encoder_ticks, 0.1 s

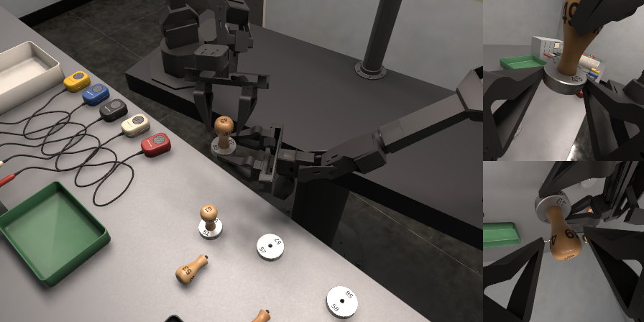R joints 57 2 100 -27 48 55, 373 -116 233, 57 24 -79, -29 95 9, 52. L joints 58 37 92 162 40 14, 372 -112 174, 35 -94 -1, -94 -35 0, 49. Camera 796 194 756, -54 -35 -76, -53 85 -1
2696,2072,3187,1738,2596,2673,52,2712,2464,3100,3894,2499,2205,49

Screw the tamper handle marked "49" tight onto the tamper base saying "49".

2706,2052,3225,1680,2550,2581,52,2712,2464,3100,3894,2499,2205,38
